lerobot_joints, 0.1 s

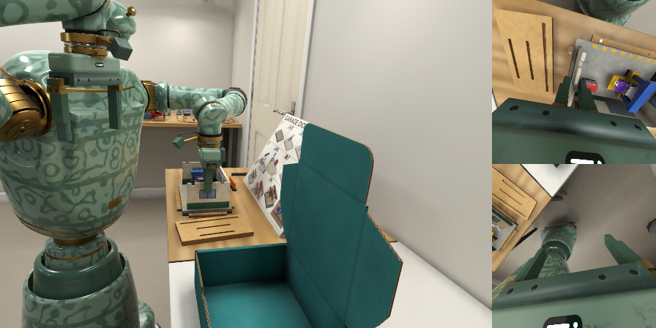R joints 152 65 -99 128 -99 132 -161, 340 -268 296, 0 0 -100, 0 -100 0, 110. L joints 104 25 -92 115 124 -107 -25, 426 59 84, 0 0 -100, -52 86 0, 17. Torso joints 221. Base. Camera 745 -716 410, -25 92 -29, 96 28 6
{"right_j1.pos": 152.1, "right_j2.pos": 64.8, "right_j3.pos": -98.7, "right_j4.pos": 128.4, "right_j5.pos": -99.4, "right_j6.pos": 131.8, "right_j7.pos": -161.1, "right_grip.pos": 100, "left_j1.pos": 104.5, "left_j2.pos": 25.0, "left_j3.pos": -92.2, "left_j4.pos": 115.3, "left_j5.pos": 124.2, "left_j6.pos": -106.9, "left_j7.pos": -24.6, "left_grip.pos": 16, "t1.pos": 221.0, "forward.pos": 0.0, "left.pos": 0.0, "turn_left.pos": 0.0}

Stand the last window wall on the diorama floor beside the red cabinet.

{"right_j1.pos": 152.2, "right_j2.pos": 64.8, "right_j3.pos": -98.7, "right_j4.pos": 128.4, "right_j5.pos": -99.4, "right_j6.pos": 131.8, "right_j7.pos": -161.1, "right_grip.pos": 100, "left_j1.pos": 104.4, "left_j2.pos": 25.0, "left_j3.pos": -92.2, "left_j4.pos": 115.4, "left_j5.pos": 124.0, "left_j6.pos": -106.8, "left_j7.pos": -24.5, "left_grip.pos": 21, "t1.pos": 220.9, "forward.pos": 0.2, "left.pos": -0.1, "turn_left.pos": 0.0}
